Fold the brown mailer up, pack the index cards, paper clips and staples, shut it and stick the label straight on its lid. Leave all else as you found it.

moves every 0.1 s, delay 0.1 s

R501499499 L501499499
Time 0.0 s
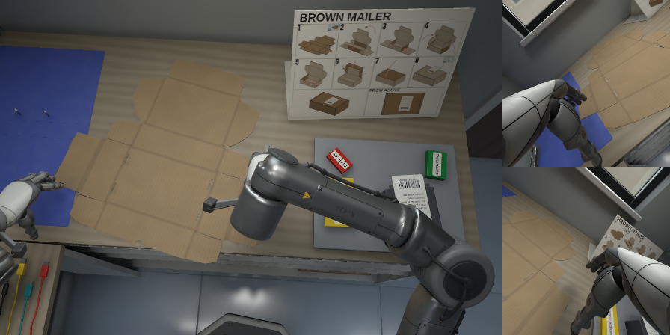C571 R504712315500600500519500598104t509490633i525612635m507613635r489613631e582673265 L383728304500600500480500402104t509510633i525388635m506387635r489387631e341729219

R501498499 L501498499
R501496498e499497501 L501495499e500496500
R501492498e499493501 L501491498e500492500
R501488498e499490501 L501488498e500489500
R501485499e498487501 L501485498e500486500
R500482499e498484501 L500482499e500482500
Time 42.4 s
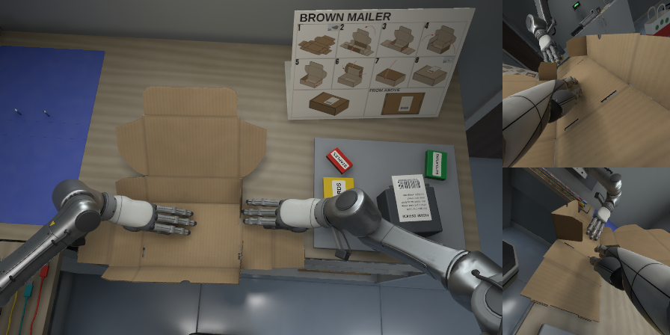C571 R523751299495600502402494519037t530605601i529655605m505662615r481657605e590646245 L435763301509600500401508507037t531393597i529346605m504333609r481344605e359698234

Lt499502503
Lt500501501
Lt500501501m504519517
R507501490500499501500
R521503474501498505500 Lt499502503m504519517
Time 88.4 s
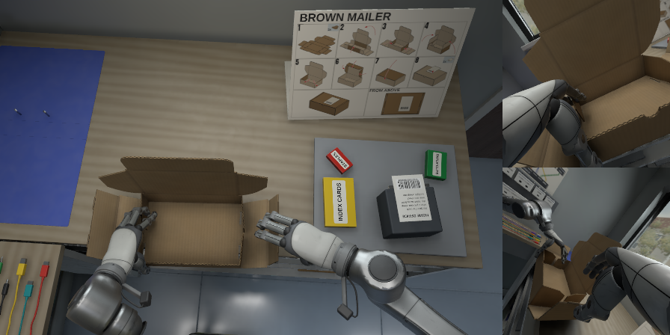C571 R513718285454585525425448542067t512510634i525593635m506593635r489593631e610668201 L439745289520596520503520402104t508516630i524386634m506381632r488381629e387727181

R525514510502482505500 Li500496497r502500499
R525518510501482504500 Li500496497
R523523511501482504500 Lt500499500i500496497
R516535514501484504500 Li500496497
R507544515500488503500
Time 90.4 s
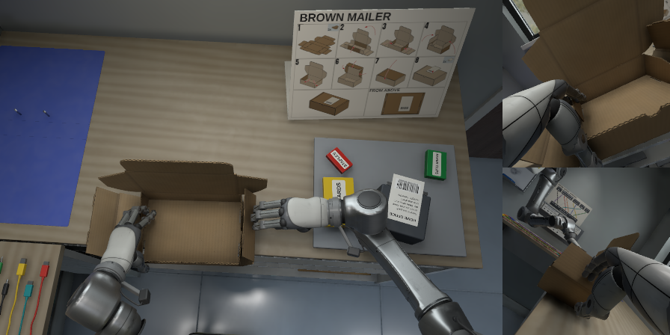C571 R509735297436577500423436501051t513517634i525583635m507584635r489584631e588684225 L439745289520596520503520402104t508517630i525386634m506382632r489380628e387727181

R477501499500500502500t499497500i500504500m500502500 Li500496498r502501499
R478504499i501508501 Lt500499500i500496497
R479504499500500500500m500505501 Li500495497m499501500
R479503499500500493500m500503501 Lt500499501i501495497
R481503499500500486500 Li501495497
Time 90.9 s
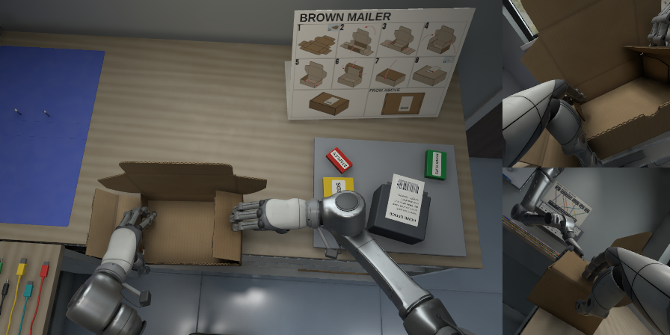C571 R497735296434576500424434501048t514519634i525584635m507583634r489584631e584687227 L439745289520596520503520402104t508516629i524386634m506382633r489381627e387727181

R484502500500500483500i500499500 Li501496497r502500501
R487502499500500481500m500501501 Li500496497
R489502499500500481500 Lt500497500i500496497r502501501
R491503500500500481500m500499501 Li500496497
R493506499500500481500 Li500496497
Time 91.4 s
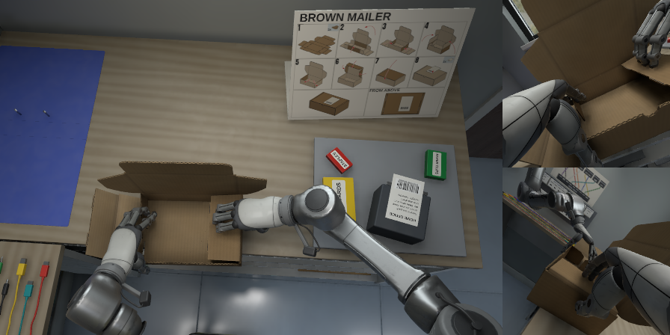C571 R490737296457590500410457502050t513518634i525584635m507586636r489584631e584675237 L439745289520596520503520402104t508517630i525386634m506381632r489380628e387727180

R495508499500500482500 Li500496497
R496510499500500482500m500499500
R498510499500500482500e481475526 Li501496497m499500500
R499506500500500488500m500498499e487484516 Lt500501500i501496497r501501500
Li501496497
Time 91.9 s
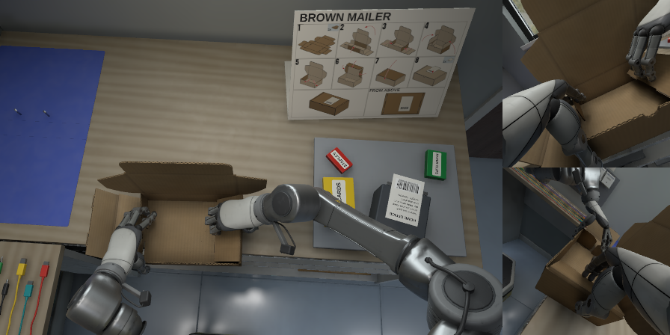C571 R489743296493600500400493502050t513518634i525584635m507585636r489584631e578659251 L439745289520596520503520402104t508515630i524386634m507382632r489381628e387727180

Li500496497
Li500496497
R500500499 Li500496497
Li500496497
Lt500501500
